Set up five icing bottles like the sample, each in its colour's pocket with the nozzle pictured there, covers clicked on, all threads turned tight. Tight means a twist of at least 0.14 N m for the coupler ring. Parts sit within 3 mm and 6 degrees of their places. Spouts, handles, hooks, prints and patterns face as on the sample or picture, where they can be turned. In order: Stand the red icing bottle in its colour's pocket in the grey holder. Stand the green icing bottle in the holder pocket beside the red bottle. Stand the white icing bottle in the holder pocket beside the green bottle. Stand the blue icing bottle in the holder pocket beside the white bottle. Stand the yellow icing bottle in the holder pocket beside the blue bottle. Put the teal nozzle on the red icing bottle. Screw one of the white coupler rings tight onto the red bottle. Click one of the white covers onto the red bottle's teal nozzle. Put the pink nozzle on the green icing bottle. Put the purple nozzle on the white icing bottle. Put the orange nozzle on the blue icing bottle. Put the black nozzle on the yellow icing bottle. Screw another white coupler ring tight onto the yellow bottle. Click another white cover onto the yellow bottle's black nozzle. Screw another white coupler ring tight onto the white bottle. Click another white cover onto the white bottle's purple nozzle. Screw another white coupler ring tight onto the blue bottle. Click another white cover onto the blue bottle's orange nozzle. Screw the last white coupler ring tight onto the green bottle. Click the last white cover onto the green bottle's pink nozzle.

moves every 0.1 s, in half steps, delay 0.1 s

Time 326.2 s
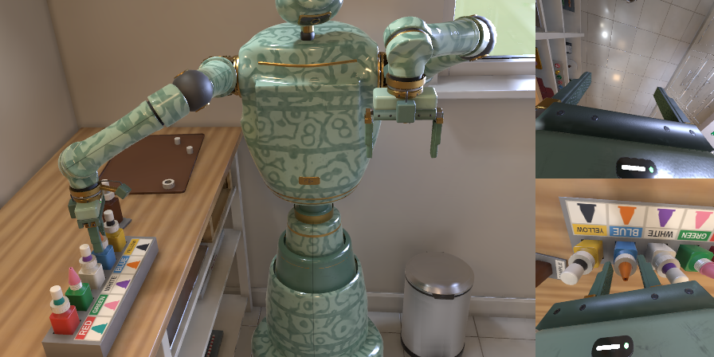C530 R389692523500600500534499406044e451611551 L557630494500600501599500488110e603590548

R500498500501390502500
R500498500500390500500
R501500502498392501500
R501500502498392501500e501494502
R501498502501390502500
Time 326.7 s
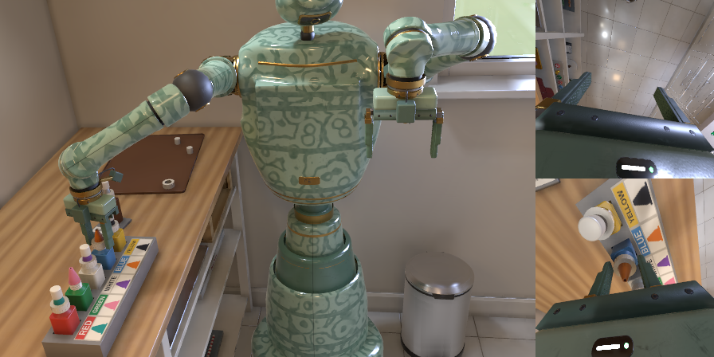C530 R389692523500600500596500471044e451611551 L557630494500600501599500488110e603590548

R500498500501390502500
R500498500498390501500
R501500502498390501500e496496500
R499498503501394502500
R498498501501410502500
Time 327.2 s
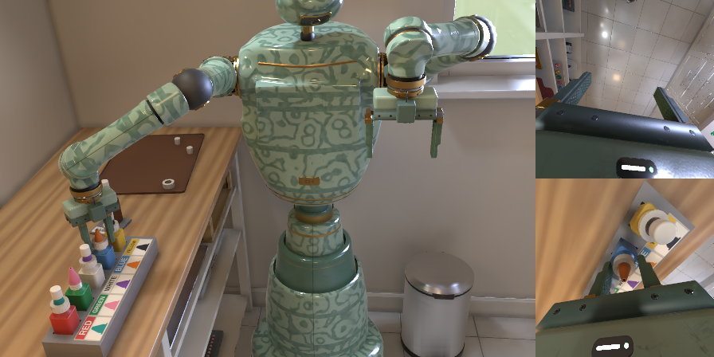C530 R389692523500600500574500568044e450610551 L557630494500600501599500488110e603590548

R500500500500432500500
R501500502500462500500
hold
hold
R500498500498500501486
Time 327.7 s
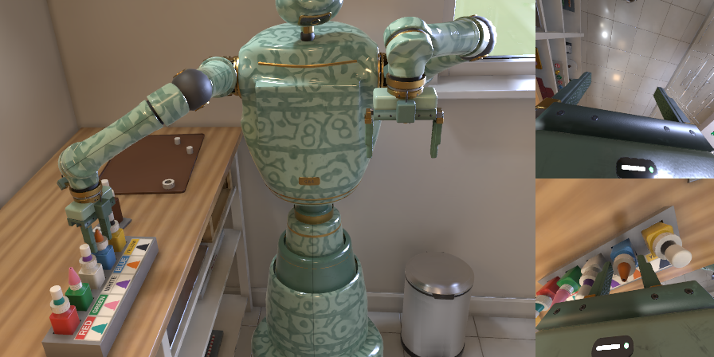C530 R389692523500600500539500592044e450610551 L557630494500600501599500488110e603590548

hold
hold
hold
R500500500500506500500
R500500500499532498500
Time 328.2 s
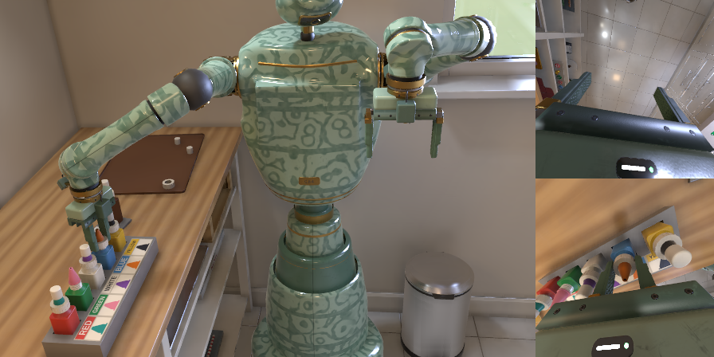C530 R389692523500600500540500592035e451610551 L557630494500600501599500488110e603590548

R501500502499564498500e496494502
R501500502500588500500
R501500502500602500500
R500500500499608498500
R500500500501610497500
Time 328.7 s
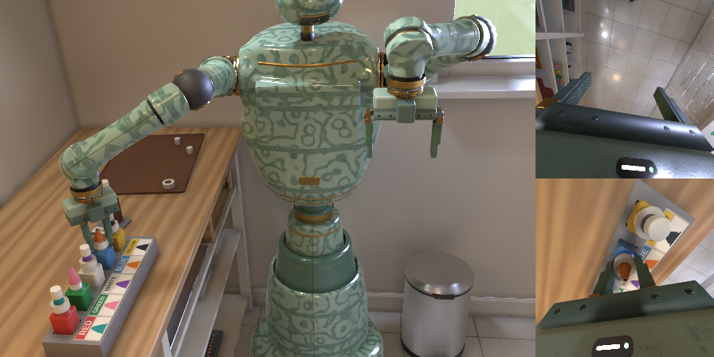C530 R389692523500600500591500542035e451610551 L557630494500600501599500488110e603590548

R501500502501608497500e501498502
R501500502500608500500
R501500502500610500500
R501500502501610497500e496496502
R501500502501608497500
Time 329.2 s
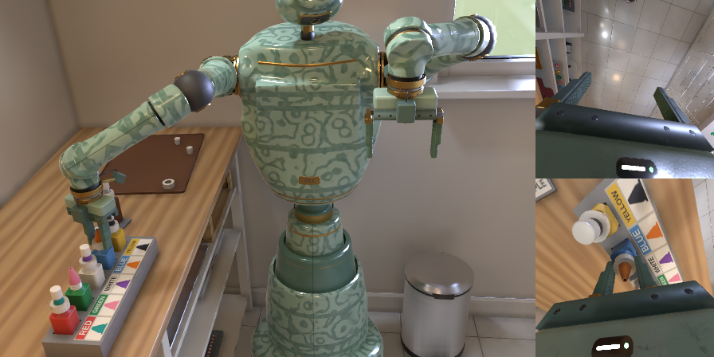C530 R389692523499600500583500444035e451611551 L557630494500600501599500488110e603590548

R501500502501608497500
R501500502499610498500
R501500502500610500500
R501500502502610499500e498498501
R501500502501610497500
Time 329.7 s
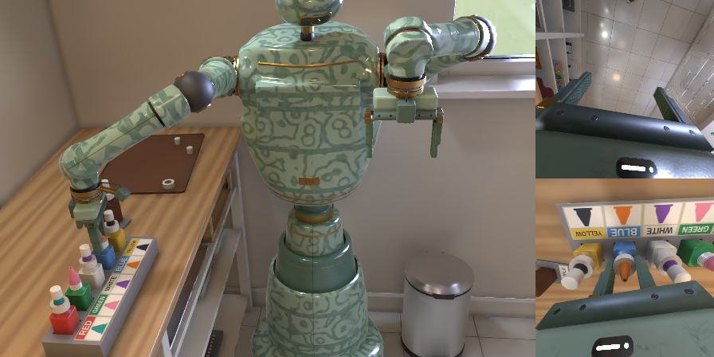C530 R389692523500600500495500400035e451611551 L557630494500600501599500488110e603590548

R501500502499608498500
R501500502499608498500
R501500502501610497500
R501500502501610497500e496496502
R501500502501610497500
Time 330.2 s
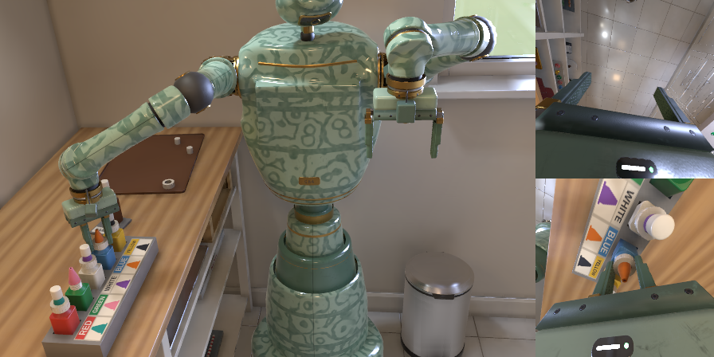C530 R389692523500600500408500462035e451611551 L557630494500600501599500488110e603590548

R501500502499608498500
R501500502500586500500
R501500502502556499500
R501500502502528499500
hold
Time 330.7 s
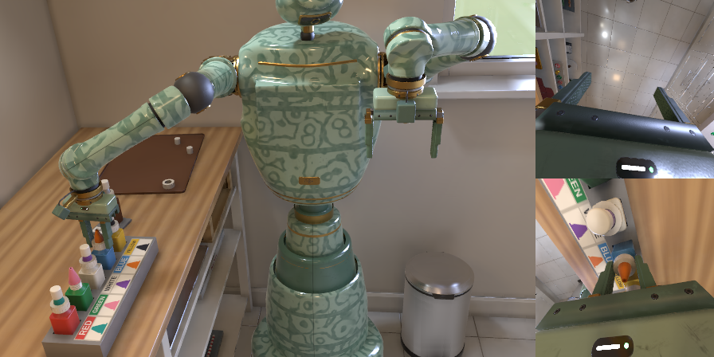C530 R389692523500600500403500524036e451612551 L557630494500600501599500488110e603590548

hold
hold
hold
R501500502499520498500
R501500502499536498500
R501500502500528500500
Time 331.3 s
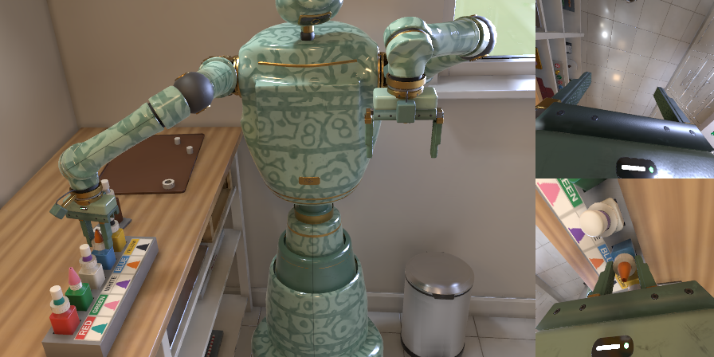C530 R389692523500600500406500534036e451612551 L557630494500600501599500488110e603590548

hold
hold
hold
hold
R500498500500502500511
hold
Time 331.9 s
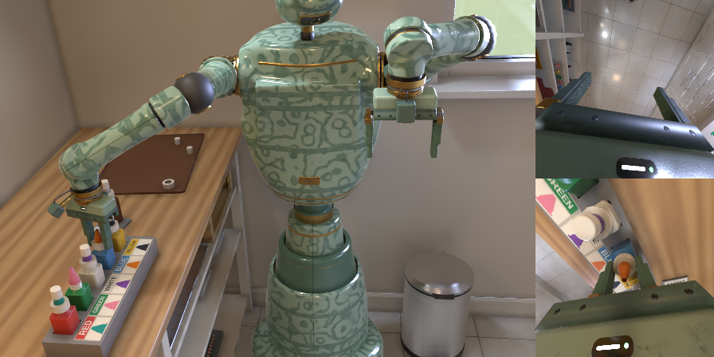C530 R389692523500600500409500542047e451612550 L557630494500600501599500488110e603590548

hold
hold
R501492502
R501480502e497482504
R499458503
R500436504
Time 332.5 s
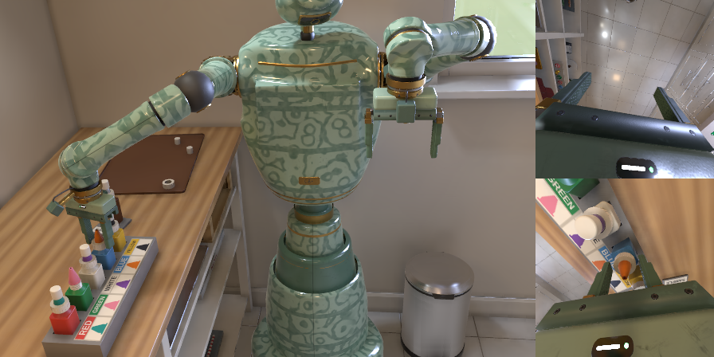C530 R389690523500600500409500542046e451610551 L557630494500600501599500488110e603590548

R497426515500498500500
R493428533500494500500
R488446554500492500500
R483472572500492500500
R479494585500490500500e497476511
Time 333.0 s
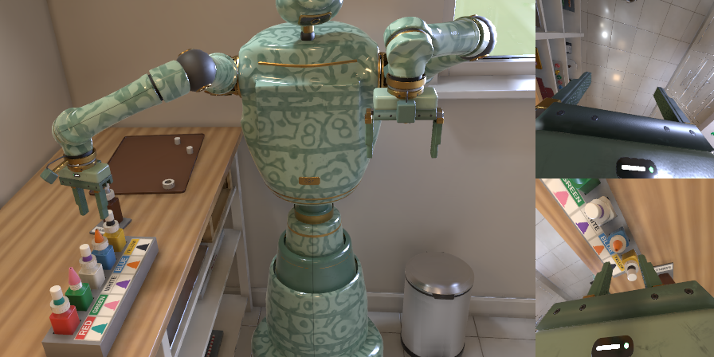C530 R387673532500600499408500538046e454598555 L557630494500600501599500488110e603590548

R476504596500488500500e488478511
R477508602502486499500e484486508
R476508605503486501500e477490508
R476510605501486502491
R476510605500486500500
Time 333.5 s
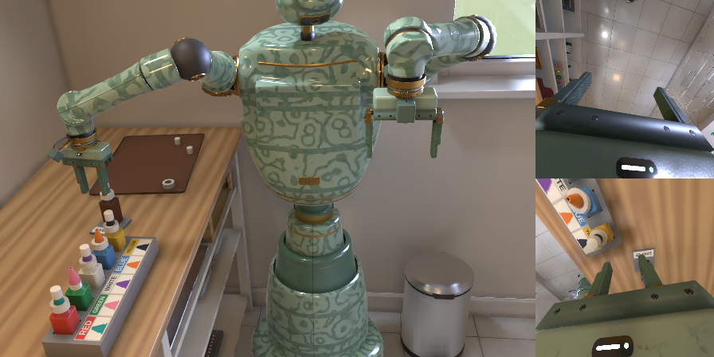C530 R382674555500600500404500528046e450594557 L557630494500600501599500488110e603590548

R476510605502488499500
R476508605503488501500
R475508603501486502500
R475510603500486500500e440494523
R478510604502486499500
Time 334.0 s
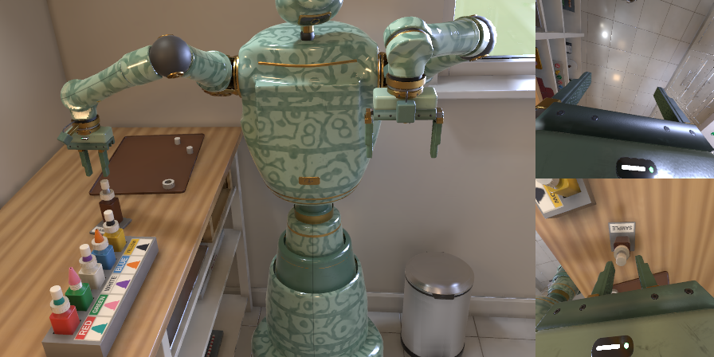C530 R376677584500600499401500516037e438593560 L557630494500600501599500488110e603590548

R479510606503486501500
R481510607501486502500
R488512606501486502500
R495512607501486502500
R498514605500486500500
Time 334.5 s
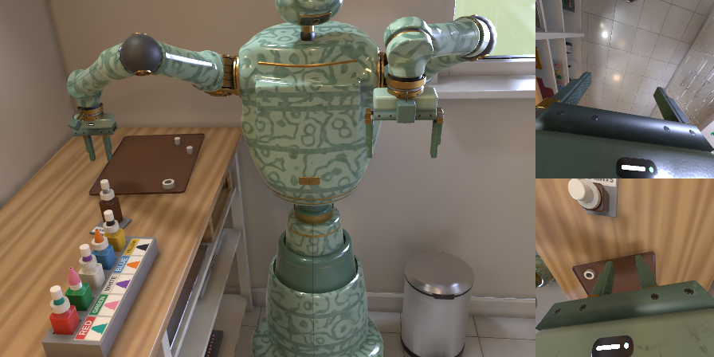C530 R371680613500600499400500503037e420594569 L557630494500600501599500488110e603590548

R505516605502486499500
R513516606503486501500e441508556
R518516603501486502500e444512556
R524518602500486500500e445518558
R530518601502486499500e447520564
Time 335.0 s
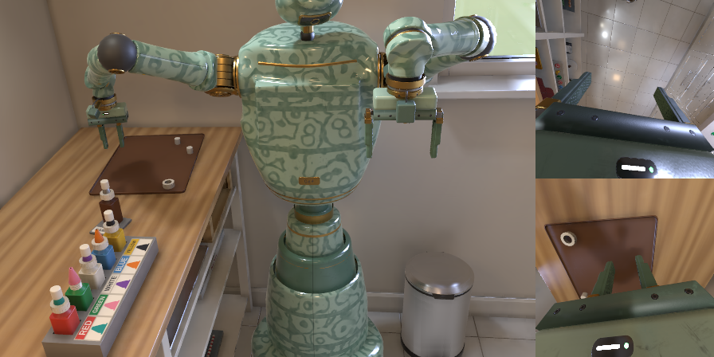C530 R374684641500600499401500490037e403597583 L557630494500600501599500488110e603590548

R536518599503486501500
R542520598501486502500
R549522594500486500500
R550522591502486499500
R552520590503486501500
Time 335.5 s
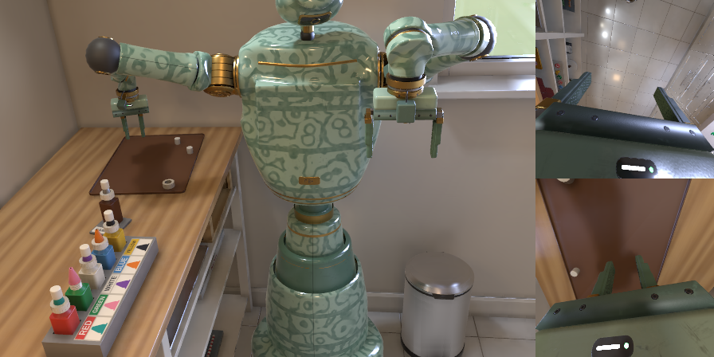C530 R385690668500600499403500476037e389604603 L557630494500600501599500488110e603590548

R553520589501486502500
R555522589500486500500
R553522588502488499500
R552520586502488499500
R546522575500488500500
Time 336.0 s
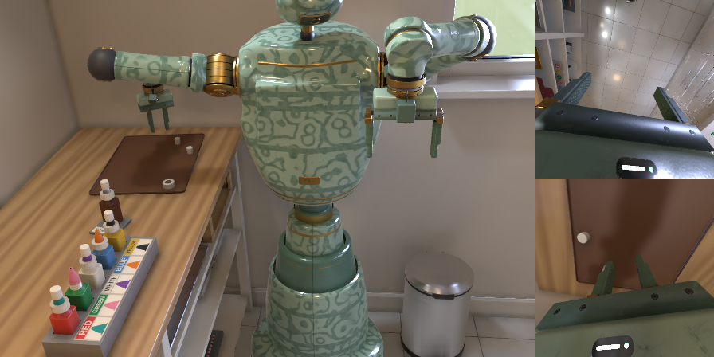C530 R399695692500600500407500464037e382617626 L557630494500600501599500488110e603590548

R536528560500492500500
R523530540503494501500
R512528519
R505520504
R501510502
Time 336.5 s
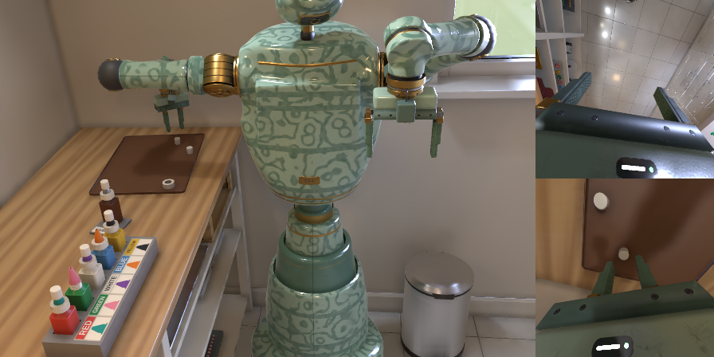C530 R408703706500600500410500457037e383628640 L557630494500600501599500488110e603590548

R500504500
hold
hold
hold
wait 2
R500510500
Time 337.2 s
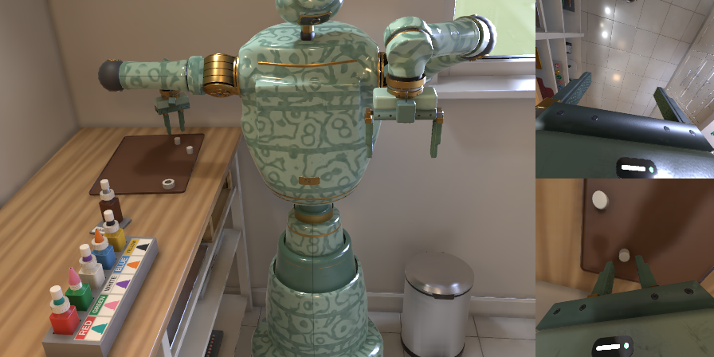C530 R408704706500600500410500457037e383629641 L557630494500600501599500488110e603590548

R500524500
R500536500
R501540502
R501534502
R500522500
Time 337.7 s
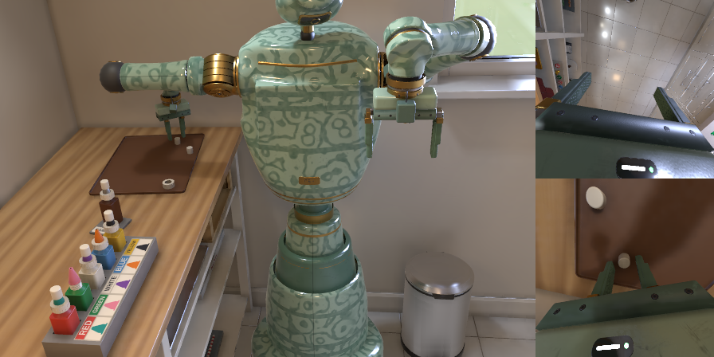C530 R408712706500600500410500457037e383632643 L557630494500600501599500488110e603590548

R500510500
R500504500
hold
hold
R500498500500500500463
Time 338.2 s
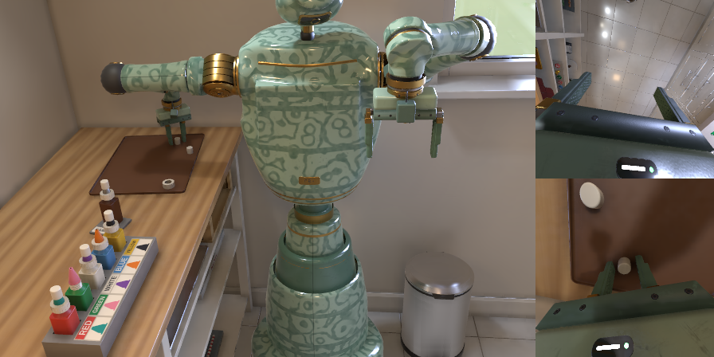C530 R408715706500600500410500457037e383632643 L557630494500600501599500488110e603590548

hold
hold
hold
hold
hold
R500486500
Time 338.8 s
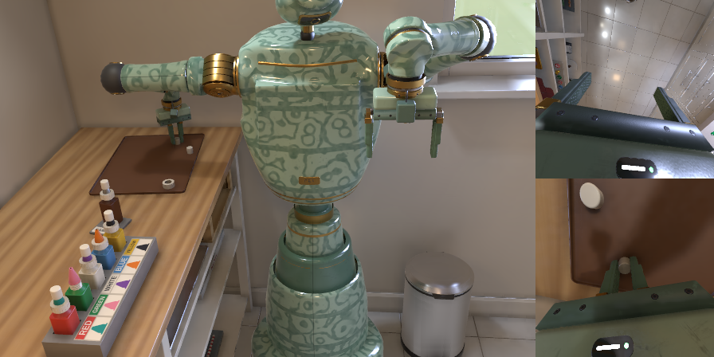C530 R408715706500600500410500457020e383632643 L557630494500600501599500488110e603590548

R499470498
R490450485500494500500
R481438467500488500500
R467446445500480500500
R455460427497474499500
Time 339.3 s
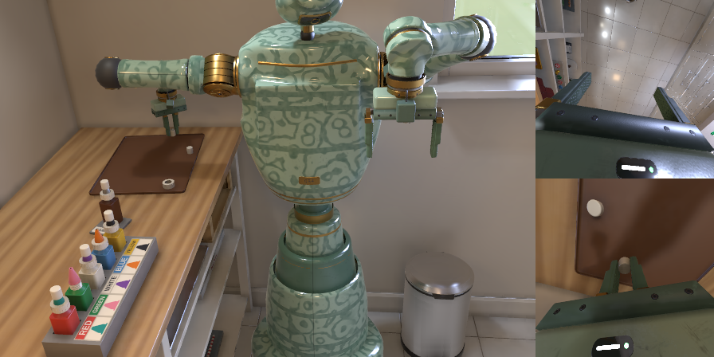C530 R405703701500600501413500452020e382626637 L557630494500600501599500488110e603590548

R449468416497472499500
R447472411500470500500
R447472411500468500500
R447472411499468498500
R447472411497468499500
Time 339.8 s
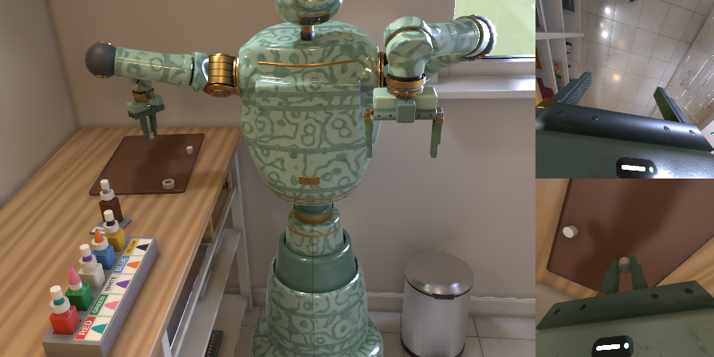C530 R390695677500600501430500429020e385609614 L557630494500600501599500488110e603590548

R448474410498468501500
R451474406498468501500
R456474403500468500500
R464474401500468500500
R471476400498466501500
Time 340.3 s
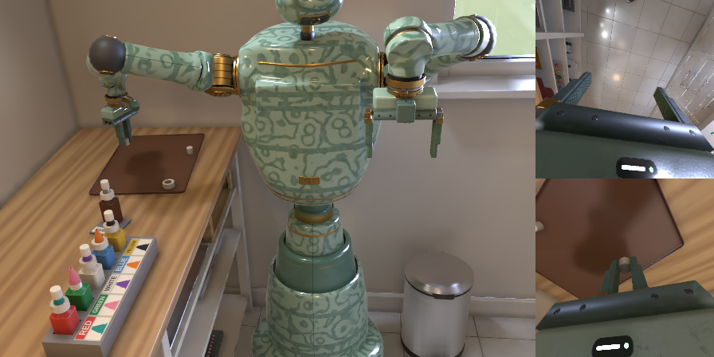C530 R377688652500600501455501411020e396600592 L557630494500600501599500488110e603590548

R476476398498466501500
R482478397497466499500
R487480394499466498500
R495480395500466500500
R501482394498468501500
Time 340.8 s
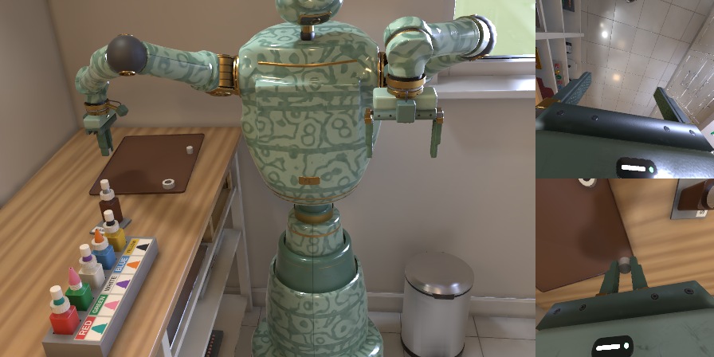C530 R371682623500600501485501401020e412595575 L557630494500600501599500488110e603590548

R505482393498468501500
R513484396500468500500
R518486396499468498500
R521488394497468499500
R524488395497468499500
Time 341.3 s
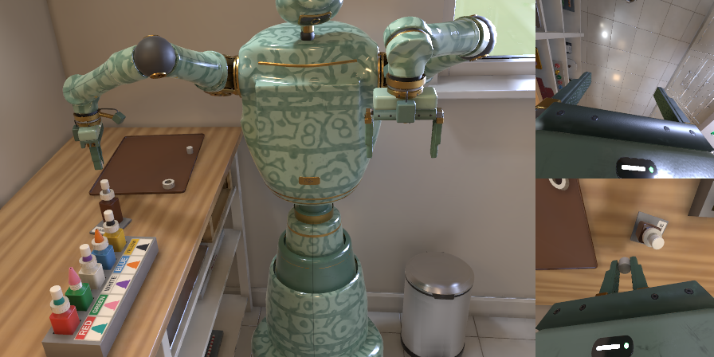C530 R374678594500600501516501401020e430594563 L557630494500600501599500488110e603590548

R525488397498470501500e558494486
R524488395500468500500
R525486397500468500500
R525488397497468499500
R525488397497470499500
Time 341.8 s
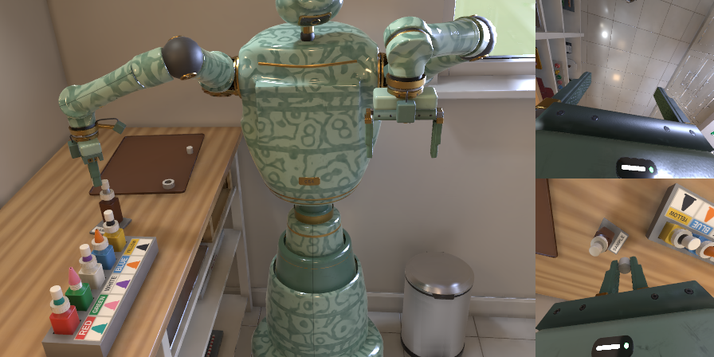C530 R380675565500600501545501411020e447594558 L557630494500600501599500488110e603590548

R522488396499470498500
R523488398500468500500e516504496
R523488398498468501500
R523488405497472499500
R518492418497476499500
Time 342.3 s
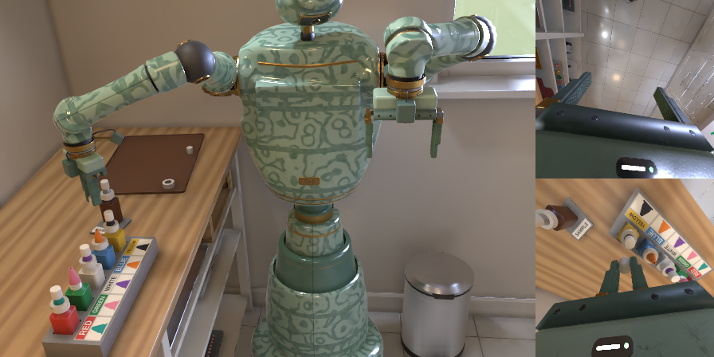C530 R386672536500600501569501428020e453596556 L557630494500600501599500488110e603590548

R514506436497480499500
R510520454500486500500
R505526475500492500500
R502526490
R500516500
